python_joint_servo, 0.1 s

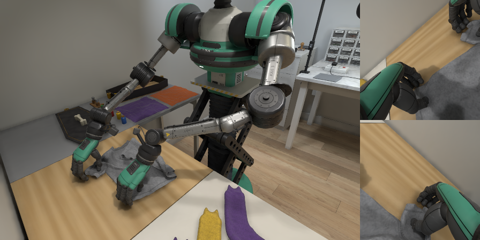R joints 44 22 -48 64 29 -49 27, 621 -139 775, 0 4 -100, 99 13 0, 40, tips 15 19 124, 21 75 125, 4 74 125, -13 75 121, -27 76 109. L joints 57 26 -81 77 28 -51 62, 565 57 775, -1 -5 -100, -100 10 0, 32, tips 14 -23 124, 21 -70 126, 4 -70 126, -12 -70 121, -28 -73 110. Torso joints 305. Base. Camera 770 536 1330, -59 -64 -50, -72 70 -5
right.servo_j([0.770, 0.381, -0.842, 1.125, 0.500, -0.851, 0.473])
right.gripper.move(0.040)
right.move_thumb(0.015, 0.019, 0.124)
right.move_index(0.021, 0.075, 0.125)
right.move_middle(0.004, 0.074, 0.125)
right.move_ring(-0.013, 0.075, 0.121)
right.move_little(-0.027, 0.076, 0.109)
left.servo_j([0.992, 0.459, -1.405, 1.348, 0.483, -0.893, 1.084])
left.gripper.move(0.032)
left.move_thumb(0.014, -0.023, 0.124)
left.move_index(0.021, -0.070, 0.126)
left.move_middle(0.004, -0.070, 0.126)
left.move_ring(-0.012, -0.070, 0.121)
left.move_little(-0.028, -0.073, 0.110)
torso.move(0.305)
base.move(0.000, 0.000, 0.000)

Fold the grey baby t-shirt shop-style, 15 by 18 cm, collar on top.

right.servo_j([0.760, 0.384, -0.842, 1.133, 0.494, -0.847, 0.480])
right.gripper.move(0.035)
right.move_thumb(0.016, 0.024, 0.124)
right.move_index(0.021, 0.073, 0.125)
right.move_ring(-0.013, 0.070, 0.121)
right.move_little(-0.027, 0.071, 0.109)
left.servo_j([0.985, 0.460, -1.407, 1.347, 0.475, -0.888, 1.090])
left.gripper.move(0.024)
left.move_thumb(0.015, -0.030, 0.123)
left.move_index(0.021, -0.065, 0.125)
left.move_middle(0.004, -0.068, 0.124)
left.move_ring(-0.012, -0.064, 0.121)
left.move_little(-0.028, -0.066, 0.110)
